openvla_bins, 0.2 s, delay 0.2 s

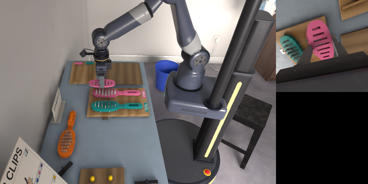R -173 -52 1060, -8 77 64, -9 -64 76, 58. Base. Camera 717, 8 -77 -63

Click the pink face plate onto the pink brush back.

130 132 128 128 128 128 113 128 128 128
